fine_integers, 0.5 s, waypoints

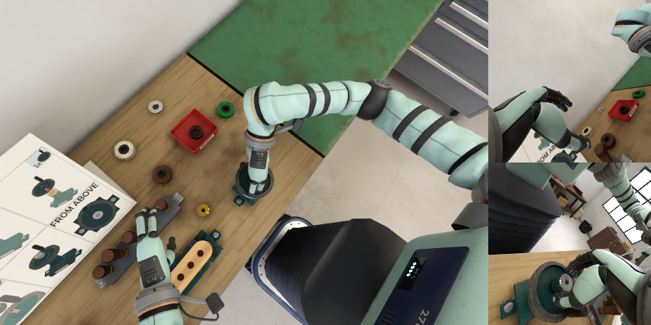R 435 -27 123, 0 0 -100, -54 84 0, 40, tips 13 13 104, 18 66 105, 4 66 106. L 504 189 221, 42 -39 -82, -78 30 -55, 60, tips 12 -3 104, 18 -75 105, 3 -75 105. Base. Camera 399 123 710, 13 -26 -96, -77 -64 6
43522,-2734,12331,-8823,30143,57,4041,1313,1255,10445,1812,6559,10512,370,6553,10564,50434,18919,22149,-15379,24085,-8683,6015,1244,-259,10447,1778,-7539,10504,322,-7530,10484,0,0,0

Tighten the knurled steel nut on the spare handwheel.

46589,-3779,12267,-8830,30178,-85,4048,1331,1242,10445,1764,6472,10525,371,6540,10567,50422,18953,22141,-15377,24084,-8676,6063,1251,-271,10450,1793,-7617,10516,326,-7486,10481,16,-7,-1
